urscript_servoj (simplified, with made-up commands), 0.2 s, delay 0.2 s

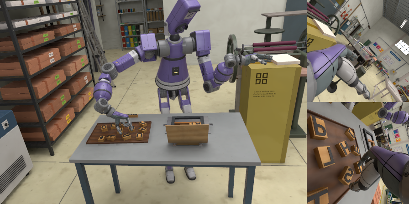R joints 64 69 -67 64 134 -70 -148, 439 -410 59, 43 17 -89, -36 93 0, 38, tips 15 10 124, 15 83 126, 6 44 74, -10 41 66. L joints 35 7 20 132 119 79 -68, 389 509 387, 71 69 -14, 69 -72 -6, 96, tips 15 12 123, 21 -106 124, 4 -106 125, -13 -107 122. Torso joints 466. Base. Camera 1723 -324 820, -91 7 -42, 12 99 -9
right: servoj([1.1242, 1.2070, -1.1648, 1.1211, 2.3395, -1.2146, -2.5811])
right: rq_move(154)
right: set_thumb([0.015, 0.010, 0.124])
right: set_index([0.015, 0.083, 0.126])
right: set_middle([0.006, 0.044, 0.074])
right: set_ring([-0.010, 0.041, 0.066])
left: servoj([0.6144, 0.1205, 0.3506, 2.3101, 2.0694, 1.3871, -1.1892])
left: rq_move(0)
left: set_thumb([0.015, 0.012, 0.123])
left: set_index([0.021, -0.106, 0.124])
left: set_middle([0.004, -0.106, 0.125])
left: set_ring([-0.013, -0.107, 0.122])
set_torso([0.466])
set_base([0.000, 0.000, 0.0000])

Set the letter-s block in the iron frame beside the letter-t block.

right: servoj([1.1170, 1.2016, -1.1641, 1.1000, 2.3344, -1.2078, -2.5852])
right: rq_move(155)
right: set_middle([0.006, 0.044, 0.073])
right: set_ring([-0.010, 0.041, 0.065])
left: servoj([0.6148, 0.1204, 0.3502, 2.3094, 2.0684, 1.3869, -1.1885])
set_base([0.000, 0.000, -0.0001])
